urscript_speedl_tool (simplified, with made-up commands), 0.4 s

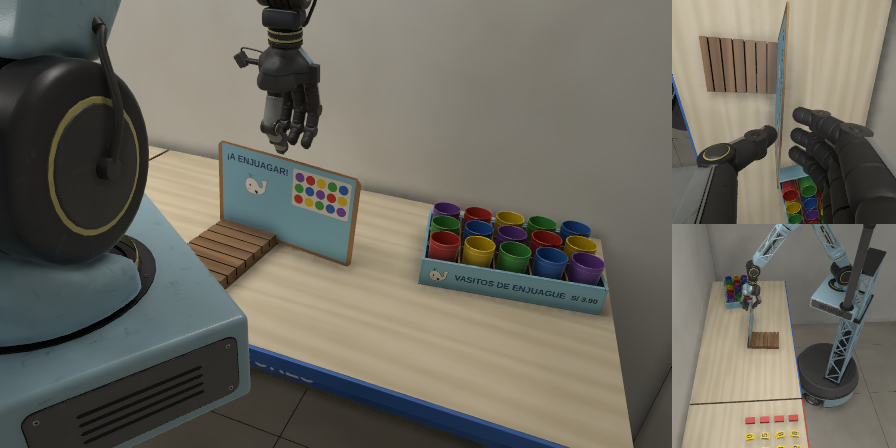R -76 333 933, 1 99 12, 43 -11 90, 17, tips 0 -21 176, 30 20 178, 0 19 178, -30 18 178. Base. Camera 584, 3 49 87, 100 -5 0

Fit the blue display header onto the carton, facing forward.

speedl(in_tool([0.000, -0.002, 0.009, 0.01, 0.01, 0.02]), a=5)
rq_move(238)
set_thumb([0.000, 0.012, -0.005])
set_index([0.000, -0.005, -0.001])
set_middle([0.000, -0.007, -0.001])
set_ring([0.000, -0.008, -0.001])
set_base([0.000, 0.000, 0.000])
